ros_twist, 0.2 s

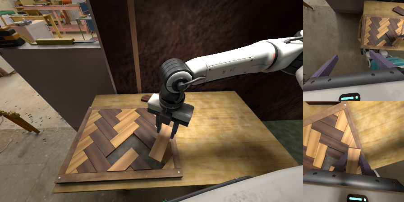R 342 -126 94, 0 -1 -100, -64 -77 1, 45. L 360 377 449, 0 0 -100, 0 -100 0, 128. Base. Head -14 46. Camera 148 -19 491, 67 -17 -72, -24 -97 0

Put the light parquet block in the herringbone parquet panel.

right_twist: {linear: {x: 0.041, y: 0.232, z: -0.005}, angular: {x: 0.00, y: 0.01, z: -0.47}}
right_gripper: {position: 0.036}
left_twist: {linear: {x: 0.000, y: 0.000, z: 0.000}, angular: {x: 0.00, y: 0.00, z: 0.00}}
left_gripper: {position: 0.128}
cmd_vel: {linear: {x: 0.000, y: 0.000}, angular: {z: 0.00}}
head: {pan: 0.00, tilt: 0.00}
